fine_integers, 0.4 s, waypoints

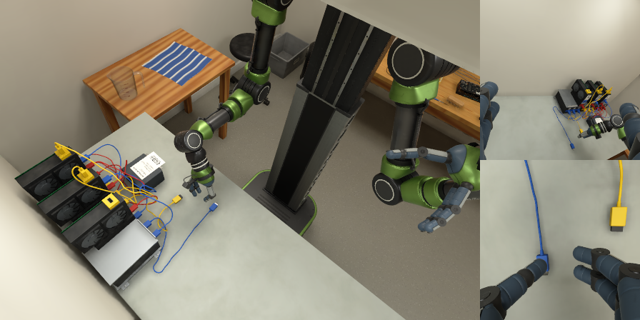R 479 -128 952, 19 8 -98, 4 -100 -7, 28, tips 0 -23 146, 12 22 147, -12 22 147. L 367 352 1466, 81 -50 -30, -40 -85 34, 126, tips 0 75 145, 12 -74 147, -12 -74 147. Base. Camera 804 247 1934, -46 -32 -83, -65 76 7
47862,-12834,95222,-30518,-526,-2887,2775,0,-2273,14580,1151,2245,14687,-1152,2180,14715,36750,35236,146605,21664,-2058,14394,12610,0,7517,14544,1152,-7408,14654,-1151,-7407,14654,0,0,0

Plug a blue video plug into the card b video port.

45913,-8780,89989,-31426,-743,1233,2870,0,-2266,14600,1151,2240,14682,-1152,2169,14720,36745,35276,146592,21663,-2063,14395,12610,0,7519,14543,1152,-7410,14652,-1152,-7410,14652,5,4,1
